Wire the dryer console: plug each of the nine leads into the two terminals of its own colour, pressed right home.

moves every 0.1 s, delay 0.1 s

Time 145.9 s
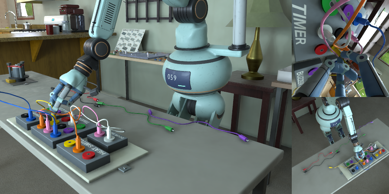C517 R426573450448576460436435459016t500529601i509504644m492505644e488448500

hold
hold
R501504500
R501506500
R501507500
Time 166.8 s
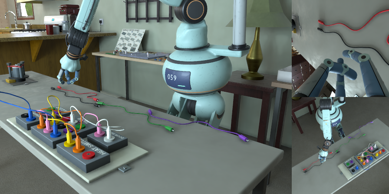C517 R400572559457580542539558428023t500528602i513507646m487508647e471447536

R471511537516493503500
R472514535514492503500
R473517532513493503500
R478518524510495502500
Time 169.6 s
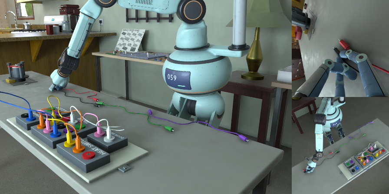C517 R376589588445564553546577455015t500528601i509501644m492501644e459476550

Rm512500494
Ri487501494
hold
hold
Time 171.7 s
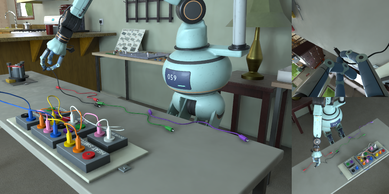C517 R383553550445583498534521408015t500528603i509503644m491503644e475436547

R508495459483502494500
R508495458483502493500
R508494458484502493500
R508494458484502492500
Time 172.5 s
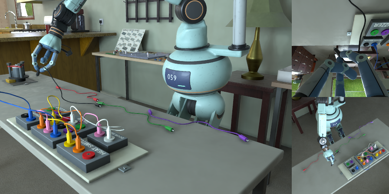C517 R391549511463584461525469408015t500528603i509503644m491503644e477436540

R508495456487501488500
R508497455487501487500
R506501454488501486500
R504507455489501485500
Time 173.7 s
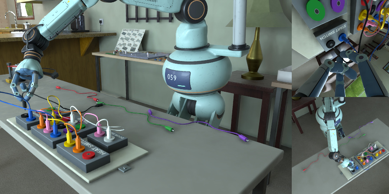C517 R393569468500576435497435424015t500528603i509503644m491503644e463474527

R500500500
hold
hold
R500503502501503498500
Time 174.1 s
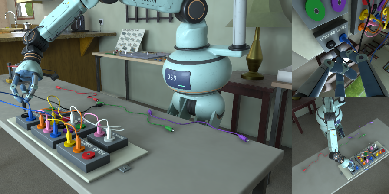C517 R393569467500576435497435424015t500528603i509503644m491503644e463474527

R500507503501505496500
R500508502
R500507501
R500505500
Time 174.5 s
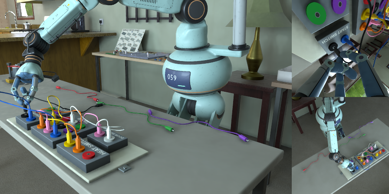C517 R393572468499576435492436424015t500528603i509503644m491503644e463475527

R500505500
R500507500
R500507501
hold
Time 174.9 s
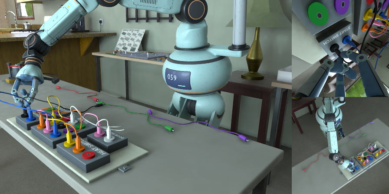C517 R393573469499576435492435424016t500528603i509504645m491505644e463477527

hold
R501503500
hold
hold
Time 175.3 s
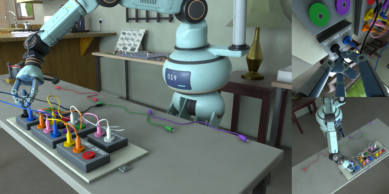C517 R393574469499576435492435424016t500528603i509504645m491505644e463477527

R501504499
R502506499
R502507500
R501507501
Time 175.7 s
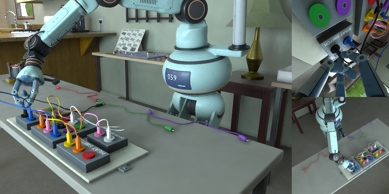C517 R393575469499576435492435424017t500528603i509505645m491506644e463477527

R501507501
R502508501m512495493
Rm512494493
Ri488495493m512492493
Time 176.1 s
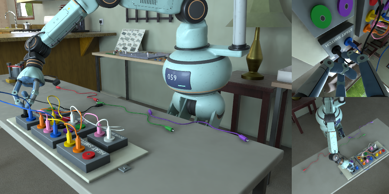C517 R393575469499576435492435424018t500528603i509507645m491508645e463478527

Rt500500498
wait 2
R501504499
R501501498
R502499498
R502497498
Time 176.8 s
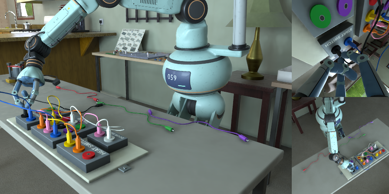C517 R393574468499576435492435424016t500528601i508505644m491505644e463477527

Rt500500502
Ri489499494m513496493
Rt500500501m513497493
Rt500500499
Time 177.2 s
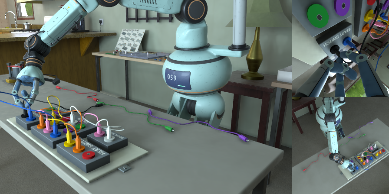C517 R393574468499576435492436424015t500528602i508503644m490504644e463477527

Rt500500498i506504499m496503499
Ri509505499m490506499
Ri509505499m491505499
Rt500500501i508504501m492504500
Ri501501502m500501502
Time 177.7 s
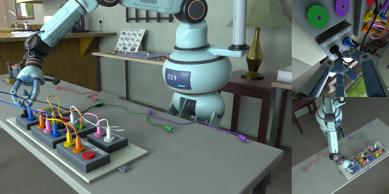C517 R394574468499576435492436424027t500528601i516507643m483508643e463476527

Ri498500503m504499503
Rt500500501i496499503
hold
Rm503499501
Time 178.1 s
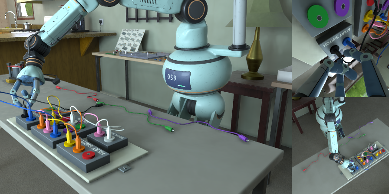C517 R394574468499576435492436424026t500528602i515508646m485508646e463476527

hold
Rm501500500
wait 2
R500489509
R500478519
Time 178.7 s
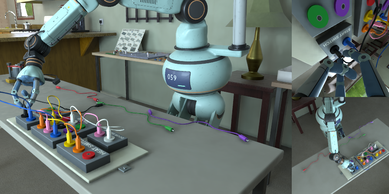C517 R394572470499576435492436424023t500528603i514507647m487507646e463475528

R504474526501502502500
R508476527501504505500
R510481521501507509500
R511488515503509511500
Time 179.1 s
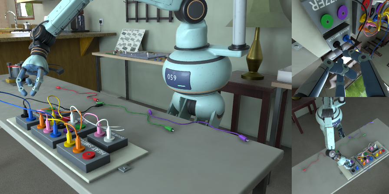C517 R396562480489576436492435424024t500528603i514507647m487507646e467457532

R513492512505511511500
R514494512507512510500
R516495512509513507500
R516497510510513505500
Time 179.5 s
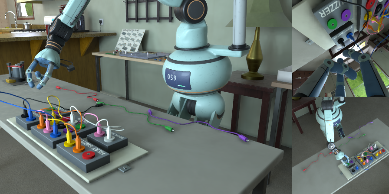C517 R400559485469578445489440421023t500528603i514507647m487507646e475442529

R516498509512512503500
R516499508513512501500
R514499506513512500500
R512500504513512500500
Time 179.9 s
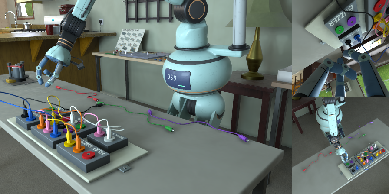C517 R407559489458584466475454415024t500528603i514507647m487507646e483435524

R511501503513512501500
R511502503513512503500
R512502504512512505500
R512502503512512506500
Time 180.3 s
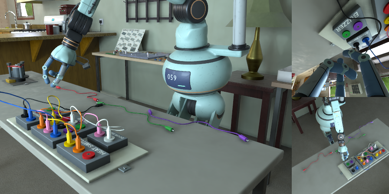C517 R412559492452587491461469413024t500528603i514507647m487507646e488433517

R513502503511513507500
R515504505511513506500
R516504506512513504500
R517505506512514501500
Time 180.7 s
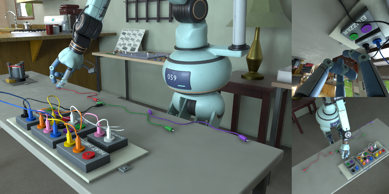C517 R418560495445581518445480419023t500528603i514507647m487507646e491436509

R518506506512513497500
R517507506511513494500
R515507506510512491500
R514508506509511488500
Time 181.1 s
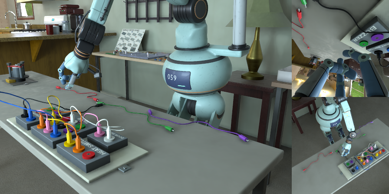C517 R425562498454580539431495428024t500528603i514507647m487507646e491441504

R512508505508510487500
R511509505508509486500
R510510505507508485500
R508509505505507484500
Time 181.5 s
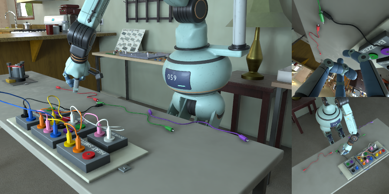C517 R431566500477581554423519439023t500528603i514507647m487507646e487449501

R506509505504506484500
R505510504504506484500
R505511503503506483500
R504511504502505483500
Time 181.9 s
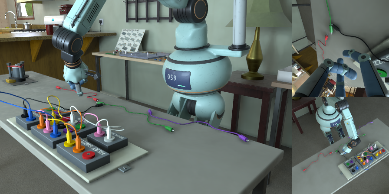C517 R435571502506580560426544449024t500528603i514507647m487507646e481460501

R504510504501504483500
R503511503500504483500
R502511503500504482500
R502512503499504482500
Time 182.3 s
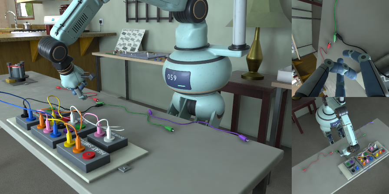C517 R437575504530575559437562454024t500528603i514507647m487507646e475474503

R502512504498503483500
R501513504498503484500
R501512503499502487500
R502511503499502490500
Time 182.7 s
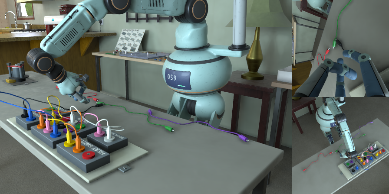C517 R438580505548568556450573454024t500528603i514507647m487507646e471491507

R502506502499501495500
hold
R500500500500500500500
hold
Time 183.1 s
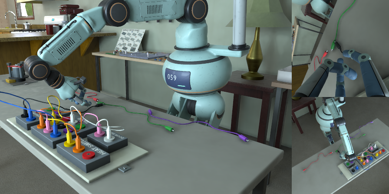C517 R439582506553565555454576454024t500528603i514507647m487507646e470495508

hold
R508504510500504500500
R515508520500507500500
R515509519500505500500
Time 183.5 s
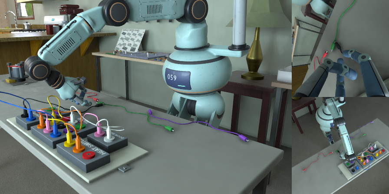C517 R441583509555565553453576456024t500528603i514507647m487507646e469491510

R512508512
R508508506
R503507503
R500507501
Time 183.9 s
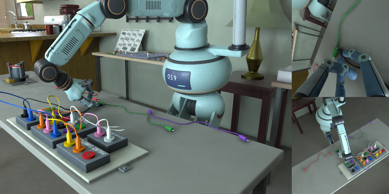C517 R446587513557565551451576457024t500528603i514507647m487507646e469489510

R499505499
R499503499
Ri500503501m500503501
Ri500506502m500505502
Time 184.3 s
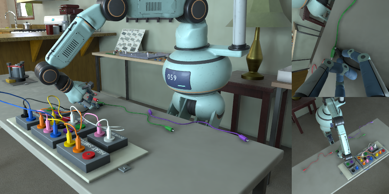C517 R446589513557565551451576457022t500528603i513505646m487505646e469491510

Ri500508502m500508502
Ri490501499m510500499
Ri479493488m521493488
Rm519493488
Rt500500499i485496490m515496490
